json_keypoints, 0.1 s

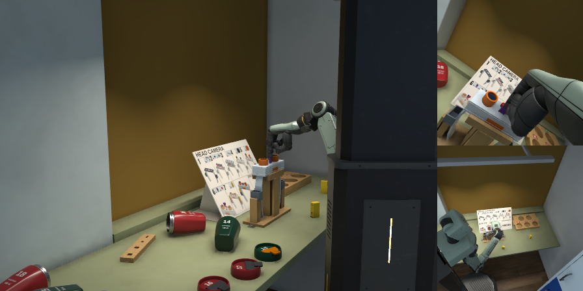R 485 228 1035, 19 31 -93, 48 79 37, 0, tips 27 53 96, 23 58 149, 8 52 90, -14 48 80. Base. Camera -1144 350 1327, 99 5 -16, 5 -100 -1
{"arm": {"points": [462.3, 190.5, 1146.8, 480.6, 220.4, 1031.6, 490.3, 236.2, 1039.0], "thumb": [27.1, 52.8, 96.4], "index": [23.0, 58.0, 149.1], "middle": [7.9, 52.3, 89.7], "ring": [-13.7, 48.3, 80.2]}, "base": [0.0, 0.0, 0.000]}

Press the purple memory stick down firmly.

{"arm": {"points": [464.0, 191.5, 1142.1, 481.4, 220.5, 1026.6, 491.2, 236.4, 1033.7], "thumb": [28.0, 52.5, 96.7], "index": [22.5, 58.0, 149.3], "middle": [7.7, 52.1, 89.4], "ring": [-13.7, 48.3, 80.1]}}
